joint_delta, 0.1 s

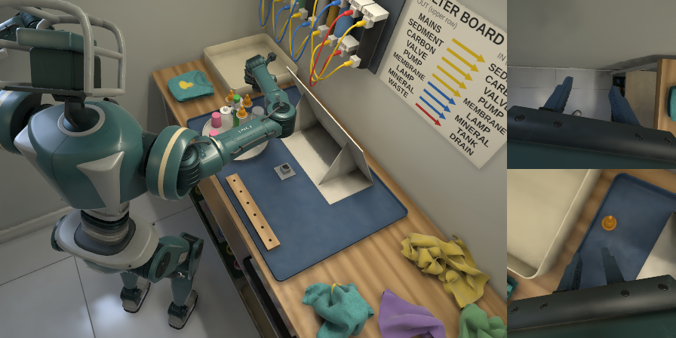R joints 87 40 -95 73 -111 61 46, 662 -279 943, 49 -6 -87, -10 -99 1, 32. L joints 101 82 -80 126 78 -100 -105, 398 391 1091, 35 24 -91, 57 -82 0, 59. Torso joints 405. Base. Camera -414 -508 1877, 59 13 -80, 29 -96 6

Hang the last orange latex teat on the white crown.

R453501491454423401536500 L500500500500500500500501 B500500500
